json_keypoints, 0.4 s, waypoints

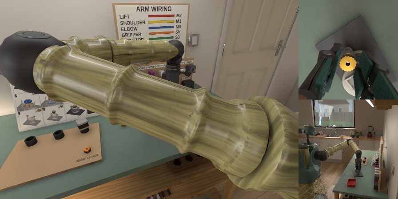R 112 -755 929, 0 0 -100, 41 91 0, 31. Camera 365 -162 1263, -20 -86 -47, -97 24 -3
{"arm": {"points": [112.4, -755.1, 1049.3, 101.8, -778.0, 929.3, 122.5, -731.7, 929.4]}}

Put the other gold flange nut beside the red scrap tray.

{"arm": {"points": [112.4, -755.7, 1048.9, 88.0, -763.0, 928.9, 136.3, -747.3, 928.9]}}
